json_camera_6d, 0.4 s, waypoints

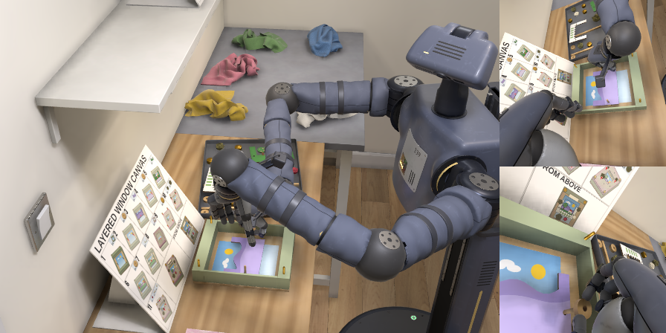R 6 182 1647, 10 74 66, -78 -35 51, 10, tips 18 29 107, 18 63 108, 6 44 66, -10 41 60, -21 40 54. L -14 133 1274, 21 88 42, 30 35 -89, 96, tips 15 12 123, 21 -106 124, 4 -106 125, -13 -107 122, -28 -104 102. Base. Camera 1165, -2 -81 -59
{"right": {"position": [0.006, 0.182, 1.647], "rotation": [-0.614, 0.572, -0.544, -0.782, -0.351, 0.514], "gripper": 0.010, "thumb": [0.018, 0.029, 0.107], "index": [0.018, 0.063, 0.108], "middle": [0.006, 0.044, 0.066], "ring": [-0.010, 0.041, 0.060], "little": [-0.021, 0.040, 0.054]}, "left": {"position": [-0.014, 0.133, 1.274], "rotation": [0.930, -0.313, 0.196, 0.304, 0.349, -0.887], "gripper": 0.096, "thumb": [0.015, 0.012, 0.123], "index": [0.021, -0.106, 0.124], "middle": [0.004, -0.106, 0.125], "ring": [-0.013, -0.107, 0.122], "little": [-0.028, -0.104, 0.102]}, "base": [0.000, 0.000, 0.000]}

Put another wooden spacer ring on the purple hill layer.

{"right": {"position": [0.005, 0.189, 1.651], "rotation": [-0.614, 0.572, -0.544, -0.783, -0.350, 0.515], "gripper": 0.006, "thumb": [0.017, 0.031, 0.106], "index": [0.019, 0.059, 0.106], "middle": [0.006, 0.045, 0.066], "ring": [-0.010, 0.041, 0.059], "little": [-0.021, 0.040, 0.054]}, "left": {"position": [-0.014, 0.133, 1.275], "rotation": [0.929, -0.313, 0.198, 0.306, 0.347, -0.887], "gripper": 0.096, "thumb": [0.015, 0.012, 0.123], "index": [0.021, -0.106, 0.124], "middle": [0.004, -0.106, 0.125], "ring": [-0.013, -0.107, 0.122], "little": [-0.028, -0.104, 0.102]}, "base": [0.000, 0.000, 0.000]}
